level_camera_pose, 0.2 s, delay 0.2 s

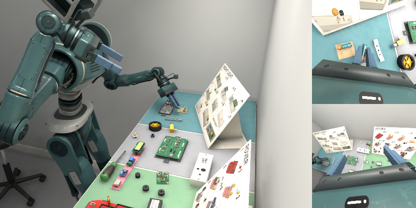R -115 246 765, 83 55 6, 9 -2 -100, 110. L 106 674 1337, 49 75 -44, -62 -5 -78, 13. Base. Camera 732, 0 45 89, 100 1 0
R471562441583555506509498400110 L526669584549575456438495422013 B500500500

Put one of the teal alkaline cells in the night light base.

L525668582558576473463495407000
